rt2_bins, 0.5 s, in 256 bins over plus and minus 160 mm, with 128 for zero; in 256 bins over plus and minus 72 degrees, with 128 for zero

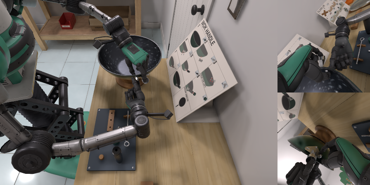R 461 -148 135, 9 90 42, 7 42 -90, 2, tips 6 36 124, 24 63 127, 7 44 71, -10 42 63, -21 40 57. L 476 -151 156, 11 -20 -97, -47 85 -23, 31, tips 14 -15 124, 16 -77 125, 6 -45 63, -10 -43 56, -22 -41 51. Base. Camera 342 -603 646, 17 60 -78, 96 -29 -1

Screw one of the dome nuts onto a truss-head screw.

0 128 128 128 128 128 128 255 139 135 127 124 120 126 128 128 129 128 128 129 128 128 129 128 128 128 128 128 128 215 129 128 128 128 128 128 128 128 128 128 128 128 128 128 128 128 128 128
